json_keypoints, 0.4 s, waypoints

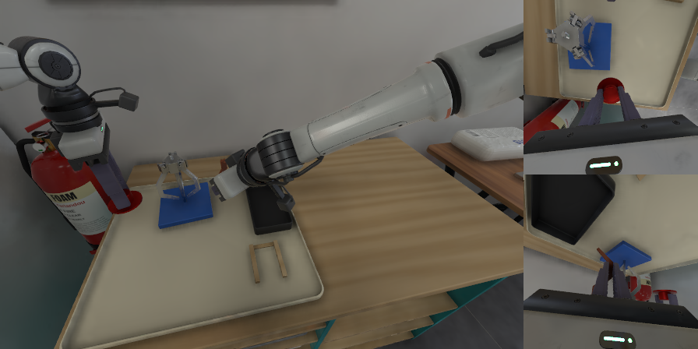R 563 47 106, 54 46 -71, -63 78 2, 10. L 520 250 146, 0 0 -100, -94 -35 0, 35. Base. Camera 155 -10 472, 77 -9 -63, -12 -99 0
{"right": {"points": [498.6, -7.9, 191.1, 573.0, 35.0, 105.9, 554.0, 58.5, 106.4]}, "left": {"points": [520.1, 250.3, 265.7, 493.9, 240.0, 145.9, 545.4, 259.5, 145.6]}, "base": [0.0, 0.0, 0.000]}

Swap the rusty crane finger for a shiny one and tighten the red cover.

{"right": {"points": [498.4, -8.1, 191.3, 569.7, 38.9, 106.4, 556.9, 54.5, 106.7]}, "left": {"points": [566.0, 203.6, 358.2, 546.9, 190.7, 238.2, 584.0, 216.6, 238.1]}}
